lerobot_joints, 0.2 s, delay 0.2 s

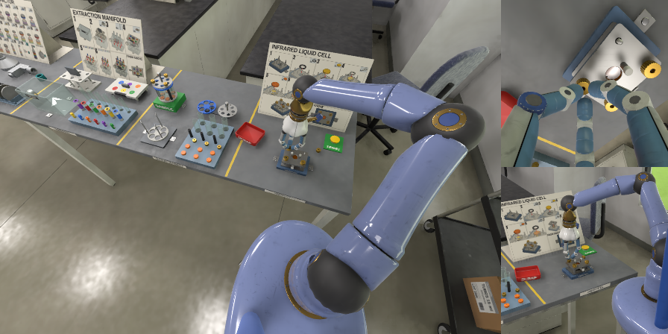R joints 35 56 73 101 -57 70 -126, 516 101 86, -1 1 -100, -100 0 1, 8, tips 0 -11 147, 13 6 148, -9 6 147. Torso joints 529. Base. Camera 8 164 703, 52 10 -85, 18 -98 0
{"j1.pos": 35.3, "j2.pos": 56.3, "j3.pos": 72.8, "j4.pos": 101.1, "j5.pos": -57.2, "j6.pos": 69.6, "j7.pos": -125.6, "grip.pos": 5, "thumb_x.pos": 0.0, "thumb_y.pos": -10.5, "thumb_z.pos": 146.8, "index_x.pos": 13.1, "index_y.pos": 6.1, "index_z.pos": 148.3, "middle_x.pos": -9.0, "middle_y.pos": 5.6, "middle_z.pos": 146.8, "t1.pos": 529.4, "forward.pos": 0.0, "left.pos": 0.0, "turn_left.pos": 0.0}

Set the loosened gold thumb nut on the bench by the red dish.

{"j1.pos": 34.6, "j2.pos": 53.8, "j3.pos": 70.5, "j4.pos": 101.1, "j5.pos": -54.5, "j6.pos": 67.6, "j7.pos": -110.7, "grip.pos": 15, "thumb_x.pos": 0.0, "thumb_y.pos": -19.7, "thumb_z.pos": 146.8, "index_x.pos": 17.4, "index_y.pos": 9.8, "index_z.pos": 146.8, "middle_x.pos": -17.1, "middle_y.pos": 10.2, "middle_z.pos": 146.7, "t1.pos": 529.1, "forward.pos": 0.2, "left.pos": 0.1, "turn_left.pos": 0.0}
